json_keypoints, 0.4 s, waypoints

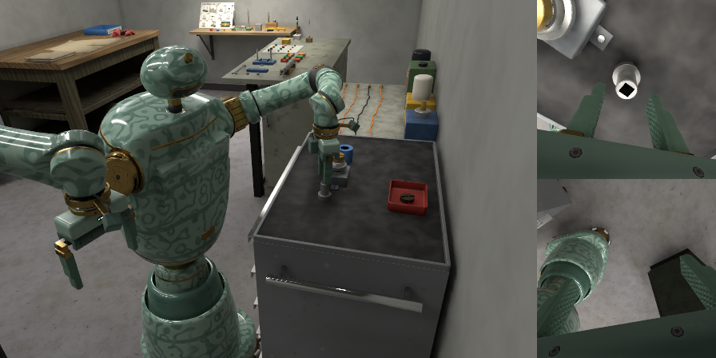R 308 -417 152, -4 -1 -100, 0 -100 1, 110. L 452 187 74, 0 0 -100, 65 -76 0, 45. Base. Camera 879 -722 628, -49 72 -49, 84 54 -4
{"right": {"points": [313.1, -415.7, 271.7, 307.9, -351.8, 151.3, 307.6, -481.8, 152.4]}, "left": {"points": [451.7, 187.8, 194.2, 472.8, 162.8, 74.3, 430.5, 211.9, 74.1]}, "base": [0.0, 0.0, 0.000]}

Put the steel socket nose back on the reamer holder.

{"right": {"points": [313.1, -415.9, 271.7, 307.9, -351.9, 151.2, 307.5, -481.9, 152.4]}, "left": {"points": [451.9, 188.1, 149.4, 473.0, 163.2, 29.5, 430.8, 212.4, 29.4]}, "base": [0.1, 0.0, 0.000]}
